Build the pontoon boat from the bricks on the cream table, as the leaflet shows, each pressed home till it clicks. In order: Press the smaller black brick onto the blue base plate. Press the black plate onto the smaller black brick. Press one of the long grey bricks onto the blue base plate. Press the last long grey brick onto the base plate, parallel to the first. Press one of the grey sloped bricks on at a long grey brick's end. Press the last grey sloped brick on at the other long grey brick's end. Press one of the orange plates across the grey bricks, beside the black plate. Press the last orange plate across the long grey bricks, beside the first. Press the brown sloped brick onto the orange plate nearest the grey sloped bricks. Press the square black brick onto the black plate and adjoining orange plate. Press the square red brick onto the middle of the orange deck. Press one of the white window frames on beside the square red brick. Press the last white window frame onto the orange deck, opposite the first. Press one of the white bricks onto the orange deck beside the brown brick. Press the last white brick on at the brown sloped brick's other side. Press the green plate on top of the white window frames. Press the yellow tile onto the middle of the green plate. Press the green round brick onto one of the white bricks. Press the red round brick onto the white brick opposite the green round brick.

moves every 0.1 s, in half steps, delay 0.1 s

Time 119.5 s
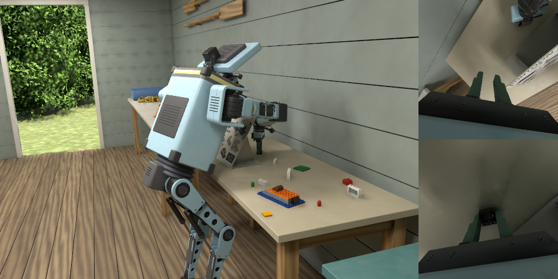C514 R572656789500600500467500406032e589584715 L540580832525595517436530429025e455544848

hold
R500500500
hold
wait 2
R500464500
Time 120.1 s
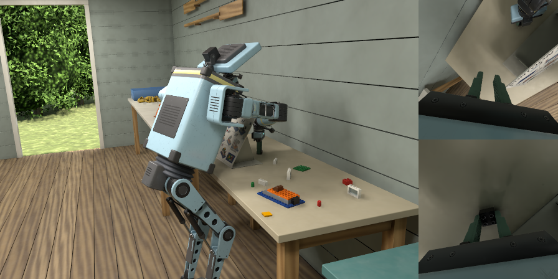C514 R572656789500600500467500406030e589584715 L540580832525595517436530429025e455544848

R500430500
R500428500
R498450499
R500474500
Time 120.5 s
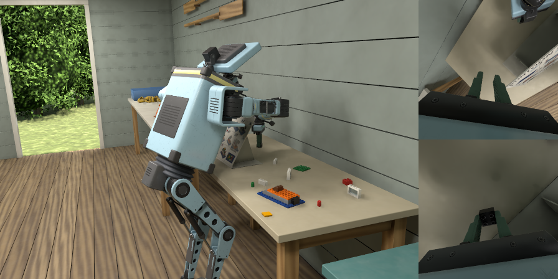C514 R572644789500600500467500406030e591578715 L540580832525595517436530429025e455544848

hold
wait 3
B500499499
B498496493
B494489483
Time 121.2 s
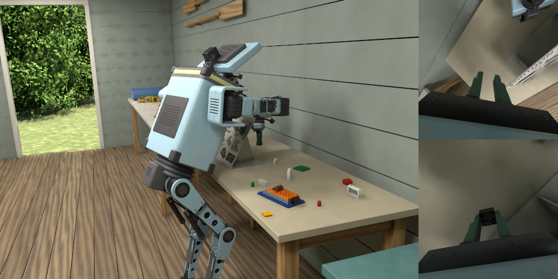C514 R572642789500600500467500406030e591576714 L540580832525595517436530429025e455544848

B490481471
B486475461
B484471454
B483469452
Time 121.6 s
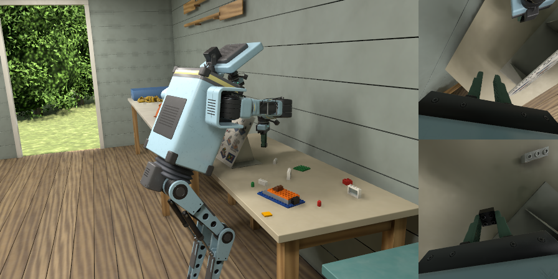C514 R579642773500600500460500408030e592576698 L551581819526595515430530435025e467544842

B484470454
B485473458
B488478466
B492485477
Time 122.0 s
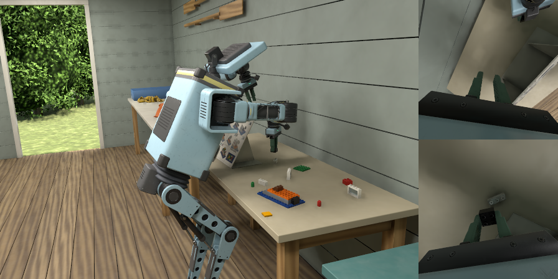C514 R588642744500600500447500415030e590576668 L566580793528595512422530445025e487544828

B497494489
hold
hold
hold
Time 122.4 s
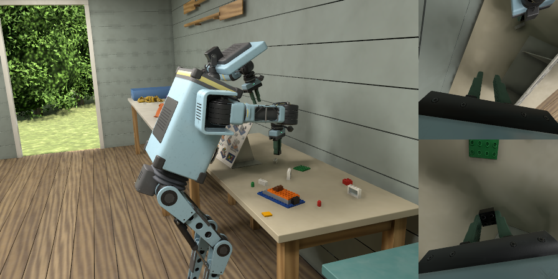C514 R590642735500600500444500417030e589576658 L571580785529595510420530448025e493544823

hold
hold
hold
hold
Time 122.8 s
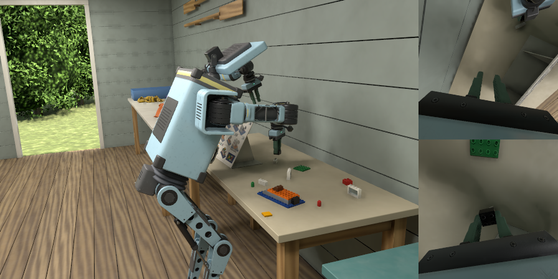C514 R590642735500600500444500417030e589576659 L570580785529595510420530448025e492544823

R498486487
R498472466500502500500
R497476430500506500500
R494492399499510502500
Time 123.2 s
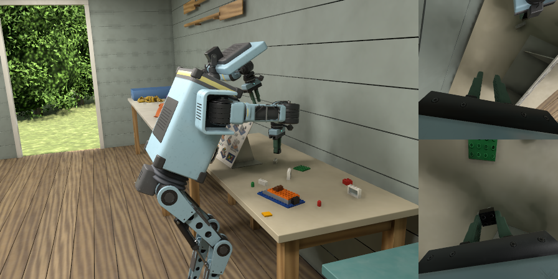C514 R590639732500600500443500418030e591575655 L570580786529595510420530448025e492544823

R494500382499510502500
R494500376499510502500
R494500376499512502500
R494502376497512501500
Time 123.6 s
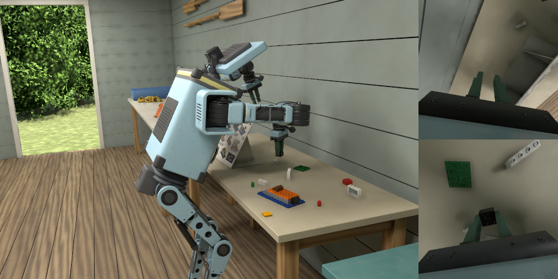C514 R589638708500600500438500422030e597573632 L570580785529595510420530448025e492544823

R492502375497510501500
R492502374500510500500e481490376
R494500374500510500500
R494500376499510502500
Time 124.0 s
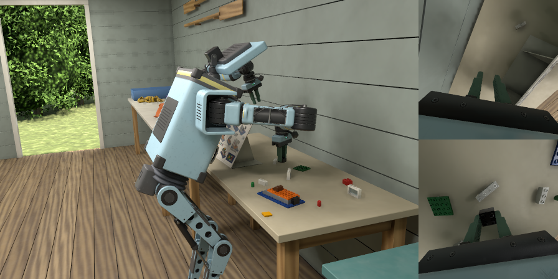C514 R588638682500600500432501427030e595572605 L570580785529595510420530448025e492544823

R493500378499510502500
R494500376498512499500
R494500376498512499500
R494500376499510502500
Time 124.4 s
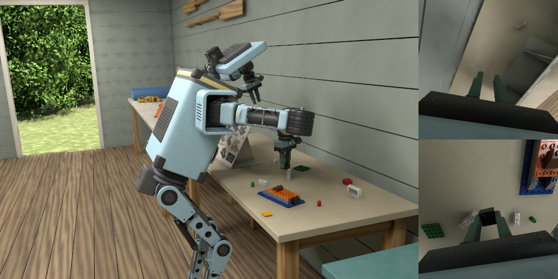C514 R587638655500600500426501433030e584571578 L570580785529595510420530448025e492544823

R494500376499510502500
R493500378500510500500
R494500376498510499500
R494502376498510499500
